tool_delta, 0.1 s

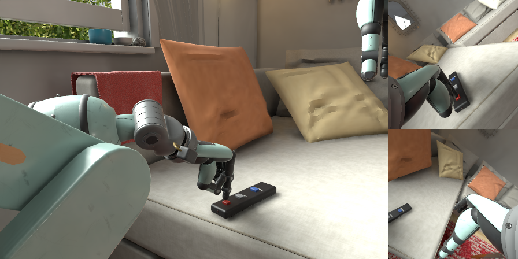R 255 8 406, 0 100 0, 60 0 80, 96, tips 15 -12 123, 21 106 124, 4 106 125, -13 107 122. L 54 244 514, 20 97 17, -75 26 -61, 0, tips 21 -44 80, 18 -47 124, 6 -43 74, -10 -40 66. Camera 284, -1 21 98, 100 3 0

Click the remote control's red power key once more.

R500500500500500500500 L500498466500500500500t500500500i500498500m500500500r500500499
